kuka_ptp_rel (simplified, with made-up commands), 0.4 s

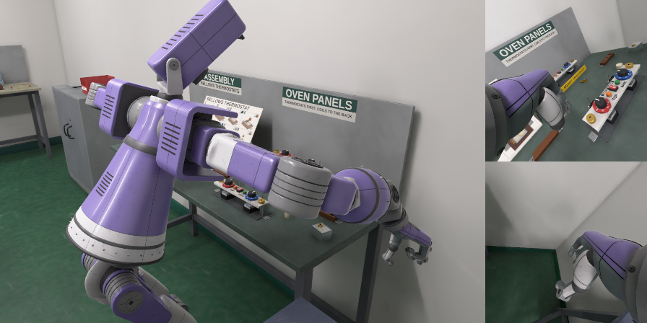R joints 97 98 -95 101 55 -44 57, 405 -563 908, -3 -1 -100, 83 -56 -2, 41, tips 15 9 116, 15 85 117, 6 44 74, -10 40 66. L joints 94 95 -95 132 56 -17 27, 409 253 951, 22 -22 -95, -84 45 -29, 0, tips 21 -44 80, 17 -48 125, 6 -44 74, -10 -40 66. Torso joints 447. Base. Camera -398 -888 1493, 59 72 -37, 77 -64 0

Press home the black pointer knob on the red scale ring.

L: PTP_REL {A1 -0.20, A2 0.30, A3 0.39, A4 -0.14, A5 1.64, A6 0.10, A7 -1.58}
